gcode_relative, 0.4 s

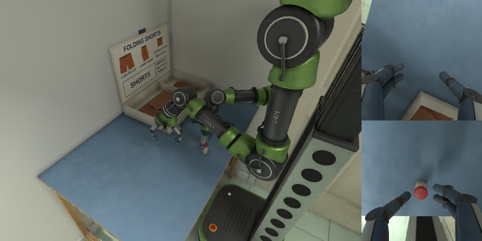R 308 52 71, 0 -4 -100, 15 -99 4, 44, tips 0 -30 145, 12 31 147, -12 30 147. L 428 209 161, 0 1 -100, 91 42 0, 70, tips 0 45 146, 12 -43 147, -12 -43 147. Base. Camera 46 737 822, 39 -66 -65, -85 -52 2

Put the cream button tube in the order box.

T1 G91 G1 X-0.1 Y0.7 Z-17.0 A0.0 B0.0 C0.0 S46.6
T1 M100 (thumb) 0.0 -7.0 0.7
T1 M100 (index) 0.0 5.9 0.7
T1 M100 (middle) 0.0 5.9 0.7
